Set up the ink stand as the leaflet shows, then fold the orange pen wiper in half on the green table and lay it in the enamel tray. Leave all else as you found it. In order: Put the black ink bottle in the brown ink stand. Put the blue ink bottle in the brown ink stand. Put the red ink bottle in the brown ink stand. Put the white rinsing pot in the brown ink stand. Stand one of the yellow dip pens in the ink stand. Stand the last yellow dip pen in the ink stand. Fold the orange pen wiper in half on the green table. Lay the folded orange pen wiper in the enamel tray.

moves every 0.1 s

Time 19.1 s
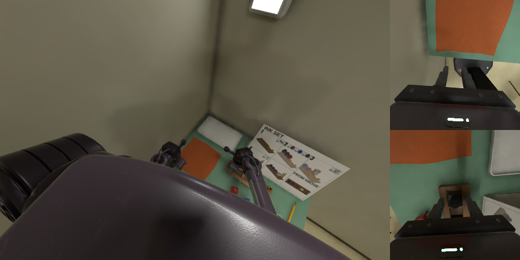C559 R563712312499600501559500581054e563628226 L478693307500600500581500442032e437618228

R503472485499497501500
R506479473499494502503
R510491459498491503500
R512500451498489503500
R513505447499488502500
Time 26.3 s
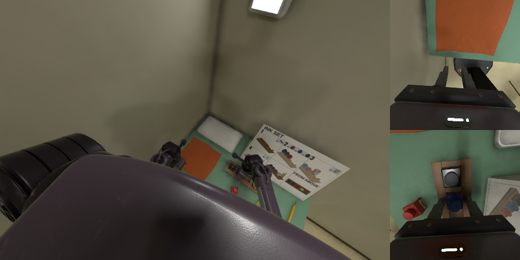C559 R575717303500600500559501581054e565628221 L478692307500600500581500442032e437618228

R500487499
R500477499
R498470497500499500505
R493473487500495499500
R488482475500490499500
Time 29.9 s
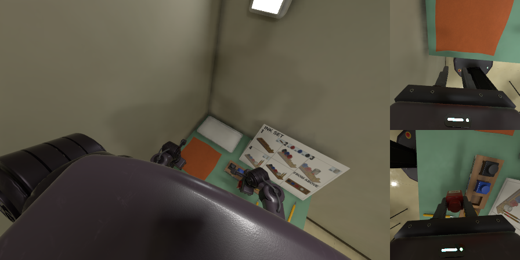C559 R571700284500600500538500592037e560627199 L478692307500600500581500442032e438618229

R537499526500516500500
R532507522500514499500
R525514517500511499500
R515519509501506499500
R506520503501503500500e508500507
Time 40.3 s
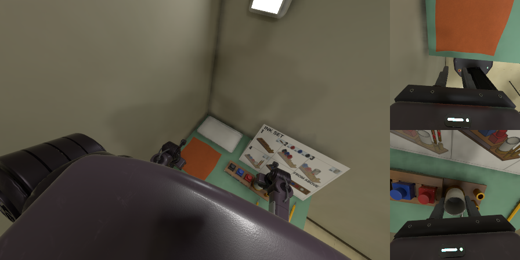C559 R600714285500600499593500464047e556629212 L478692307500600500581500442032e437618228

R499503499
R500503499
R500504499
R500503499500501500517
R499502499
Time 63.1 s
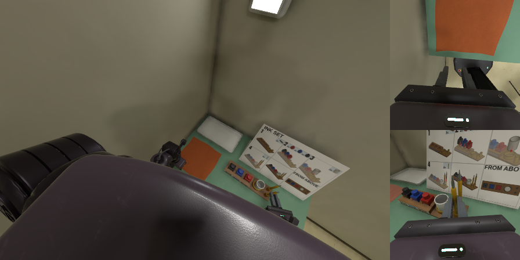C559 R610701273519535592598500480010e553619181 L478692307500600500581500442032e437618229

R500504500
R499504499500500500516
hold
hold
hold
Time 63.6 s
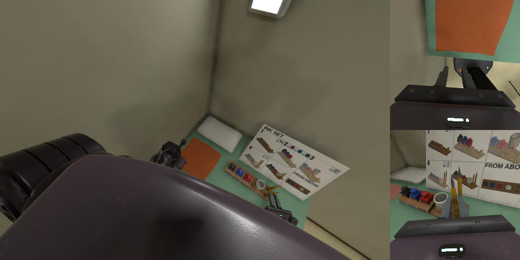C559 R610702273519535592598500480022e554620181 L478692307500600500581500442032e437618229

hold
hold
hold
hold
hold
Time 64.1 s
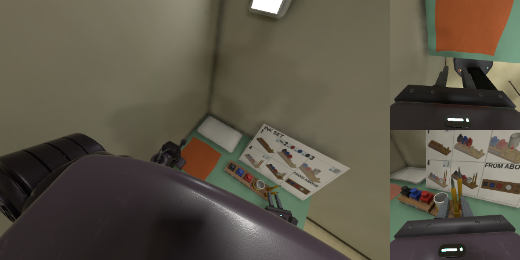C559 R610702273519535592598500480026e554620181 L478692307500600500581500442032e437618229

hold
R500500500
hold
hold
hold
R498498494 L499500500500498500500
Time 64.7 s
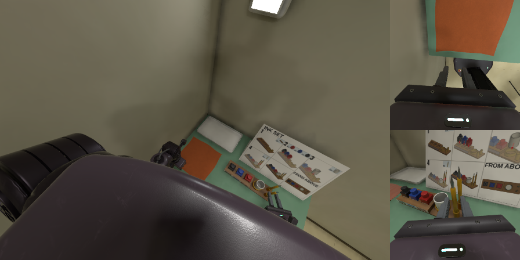C559 R610702273519535592598500480026e554620182 L478692307500600500581500442032e437618229

R497496488 L498500500500496501500
R494493479 L498500501500494502500
R491491473500499500500 L497500502500491502500
R482493478496496501500 L496500503499487503500
R474494490492492501500 L496501503499484504500
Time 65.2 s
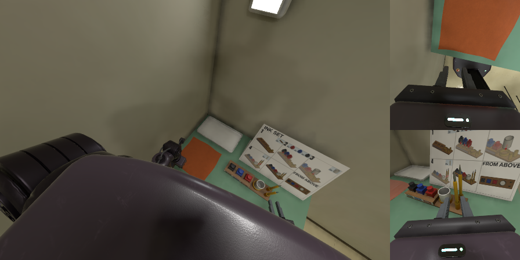C559 R605699263516537591598500482026e551615174 L477692308496600499589503455032e435619232

R468497502489489500500e491490489 L496501505500483504500
R465499510488487500500 L496501505500483504500
R463500513487486500500 L497501505500483504500
R464500512487486500505 L496501505501482504500
R464499512487486499500 L496500505502482503500
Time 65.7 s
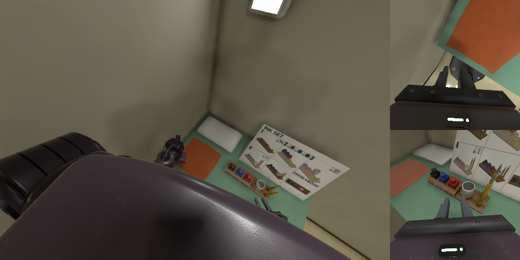C559 R586699267495558581600499507026e549611169 L475693311489599497599510487032e432621239

R463499511487486499500 L497500504502483503500
R462498512488486498500 L497501504502483503500
R462498513488486497503 L497501505503483502500
R461498513488486497500 L496501505503483501500
R460498512489485497500e502508509 L497500505504483501500
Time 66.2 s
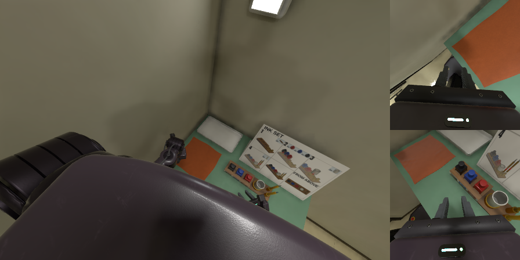C559 R565698273479576561594499534031e551612169 L473694314486599497597514521032e431622243

R460498513489485496500e500510512 L498500505504483500500
R459498514489485494500 L497501505505484500500
R458497514489486493500 L497501505505483500500
R457497514490486493500 L497500505505483499500
R456496516490486492500 L497500505505484498500
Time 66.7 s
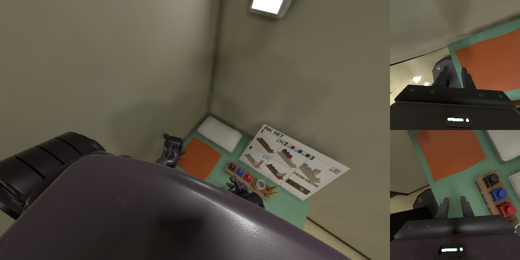C559 R542697281474589538581499559029e551618177 L472694317486599501584511553032e432623244

R455496516490487491505 L498501504506484498500
R455496516491487491500 L498501505506483498500
R456497514491488491503 L498500505506484497500
R462497513492489491500 L499500504505487497500
R469497511493491492500 L499500503504490498500
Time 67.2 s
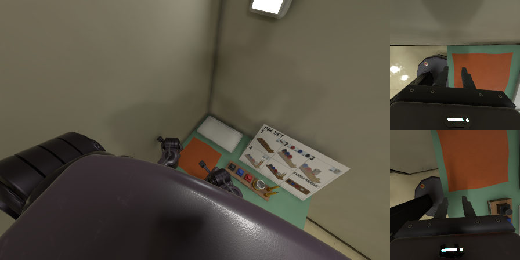C559 R518695290485598516564498577034e559627198 L471695320490599508565500576032e438623239

R478497507496494494500 L499500502503493499500
R486497504498497497500 L499500500502495500500
R494499500
R498499499500499500500
R500499499
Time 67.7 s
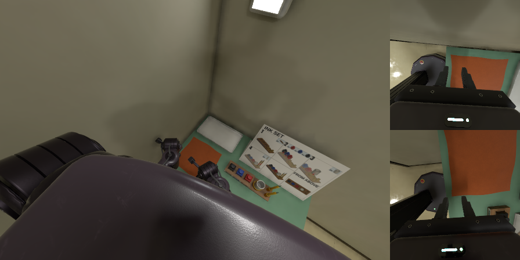C559 R511695292490599510559497581032e560628207 L471695321490599510559497581032e439623238

hold
hold
hold
L501499499
hold
hold
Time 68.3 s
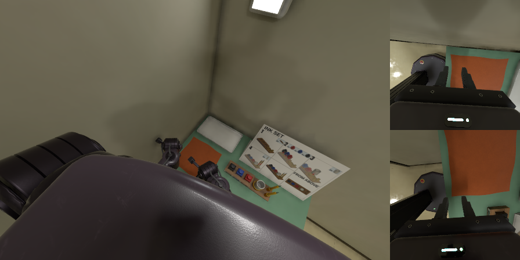C559 R511694292490599511559497581032e560628207 L471695321490599510559498581032e439623239

hold
R501502499 L500501499
R501509499e499509500 L500508499e502509499
R500517499e499518500 L500516499e501518499
R500522499e499522500 L500522499e501522499
R500523499e500521501 L500524499e503521499
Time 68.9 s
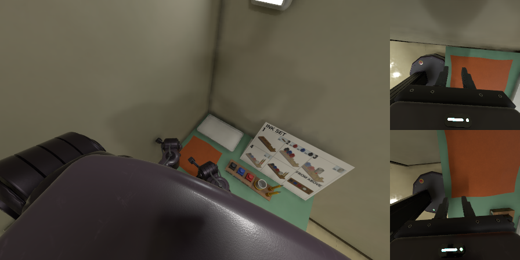C559 R512695292490599511559497581032e559628207 L471696321490599510559498581032e440623238

R500522499e500520501 L501523499e503520499
R501517499e500519500 L501517499e499519500
R500509499e500516499 L500508499e494516501
Le496507501
hold
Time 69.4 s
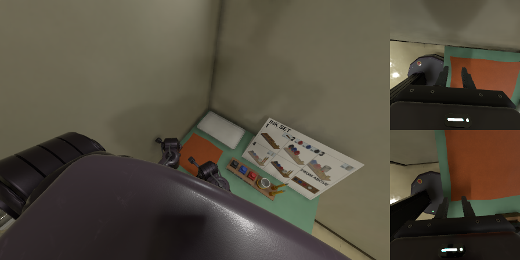C559 R512694292490599511559497581032e560628207 L471695320490599510559497581032e439623238

hold
hold
R501500499
R501504499 L500504499
R501510499 L500510499
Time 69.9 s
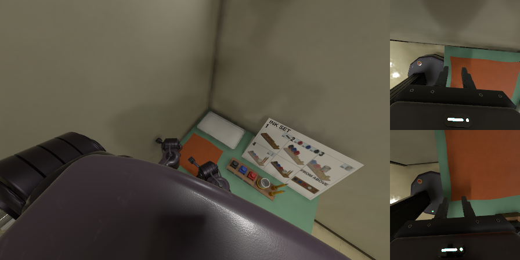C559 R512696292490599511559497581032e560628207 L471696321490599510559498581032e440623238

R501518499 L501518500
R501525499 L501524501
R502524499 L501523500
R502520499 L500519499
R501514498 L500514499500499499500
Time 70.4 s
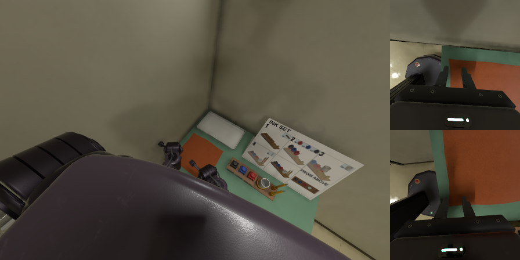C559 R512707292490599510559497581032e559628209 L471707321490599510559498581032e448624237

R500509498 L500509499
R500504499500500500500
R500502500500500500490 L500501499500501500493
R501502501500500500490 L501501501
R502502502500500500490 L502501502500500501485
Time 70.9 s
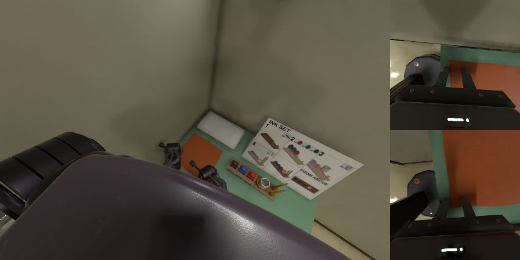C559 R512709293490599510559498581032e558628211 L471710322491599510559497581031e450624238

R503502504 L503501503
R504502505500500500490 L503501504500500500482
R505502505501500500490 L502501502
R505502504501500499490 L502502503500500500495
R505502505501500499490 L503502504500500500495
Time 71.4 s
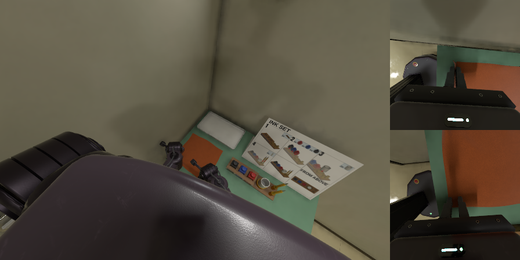C559 R514709295490599510559498581013e558629212 L473710324490599510558497581003e451625240

R505502505500500500493 L503501504
R504502504500500500494 L503502504
hold
hold
R501497500500500500508
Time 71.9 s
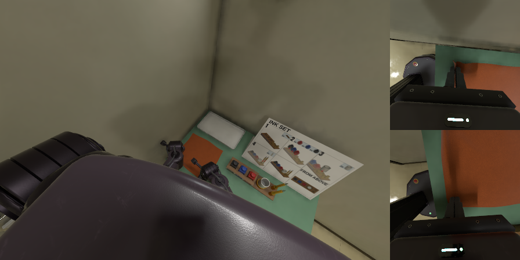C559 R514709296489599509558498581001e557629213 L473709324490599510558498581003e451625242

R500490498500500500524
R497483495
R495480493500500500531
R495484493
R496490495501500499500
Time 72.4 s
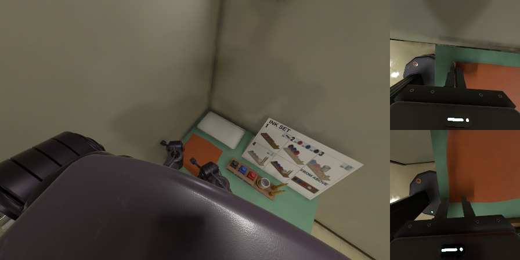C559 R513701293489599510559499581032e558628209 L473709324490599509558498581003e450625242

R499495497
R500498499500500500500
hold
hold
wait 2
R500500501
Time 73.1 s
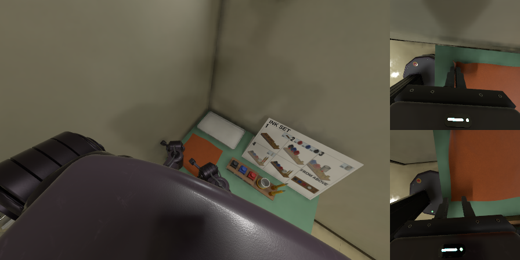C559 R512700292490599510559498581032e559628209 L473709324490599509558498581003e450625242

hold
hold
hold
R500503500
R501507500
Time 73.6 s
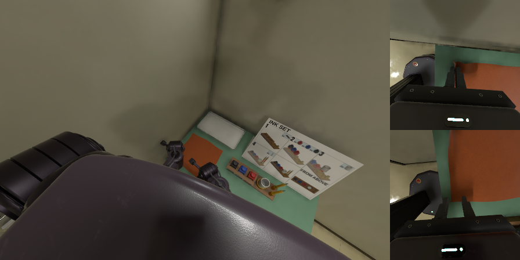C559 R512701293490599510559498581032e559628209 L473709324490599509558498581003e450625242

R501512500
R500517501
R500516501
R500512500
R500509500
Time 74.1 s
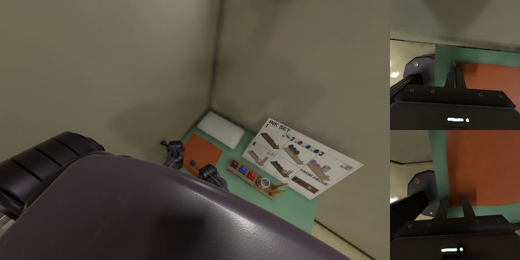C559 R512709293490599510558498581032e559629211 L473709324490599509558498581003e450625242

R500506500
R500503500
R501503500500500500490
R502503502500500500490
R503503503500500500490
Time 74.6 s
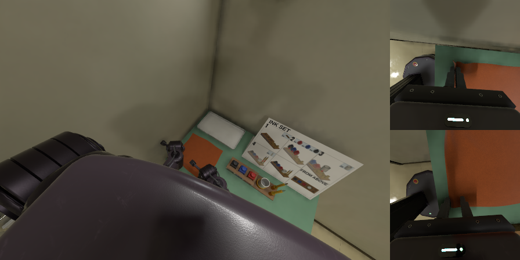C559 R513709294490599511559497581021e559629212 L473709325490599510558498581003e451625242

R502503502499500500490
R502503502499500500490
R502503502499500501494
R502503502500500501494
R503503503
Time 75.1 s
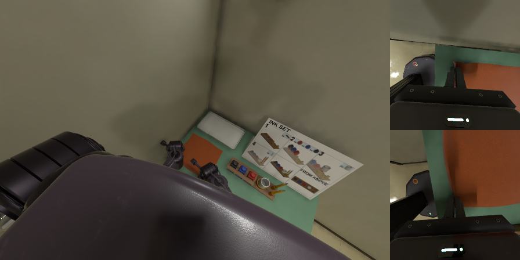C559 R514709295490599510559497581004e558629213 L473709325490599510558498581003e451625242

R504503504
hold
hold
hold
R502503501500500500497 L501502501500500500497
Re511501507
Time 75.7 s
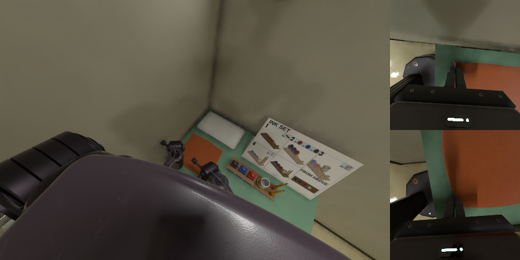C559 R514709296490599510559498581003e558629213 L474709325490599510558498581003e451625242

Re518500512
Re518499513
R502503501e517499515
Re517498516 L501502501501501499500
R502501500e513498513 L501500501
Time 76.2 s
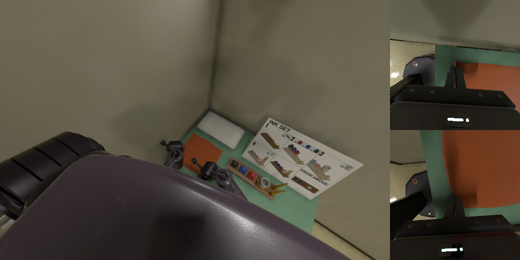C559 R515709296490599510559497581002e567628220 L473709324490599510559498581002e450625241

R502495501e506499506 L502494502500500500500
R503487503 L503486503
R505477506 L505476506
R508470510 L509470511
R513467517499500500500 L514467518
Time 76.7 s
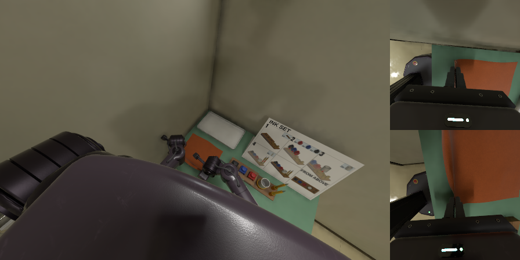C559 R518698300490599510559498581002e567628220 L477698329490599510558498581002e445626245

R519469525498500501500 L519469525498500501500
R524474532497500502500 L524473532496500502500
R527482536496500502500 L527481537496500503500
R529494538495500503500 L528493538495500503500
R529505537494500504500e500488549 L528505537494500504500
